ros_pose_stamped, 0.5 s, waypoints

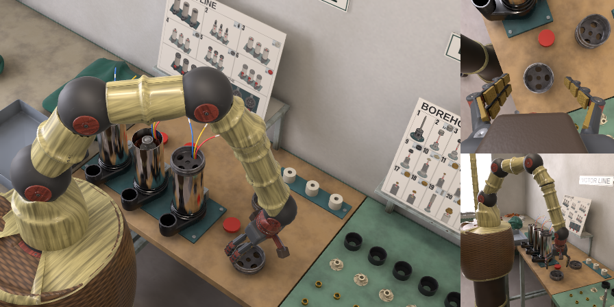R 417 -307 94, 10 32 -94, 95 -30 0, 120. Base. Camera -481 -851 1594, 56 39 -73, 60 -80 4
pose: {position: {x: 0.4167, y: -0.3065, z: 0.0943}, orientation: {x: -0.796, y: -0.581, z: -0.139, w: 0.101}}
gripper: {position: 0.1198}
base: {forward: 0.0000, left: 0.0000, turn_left: 0.000}

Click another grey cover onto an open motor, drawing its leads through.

pose: {position: {x: 0.4215, y: -0.3040, z: 0.0223}, orientation: {x: -0.802, y: -0.571, z: -0.139, w: 0.101}}
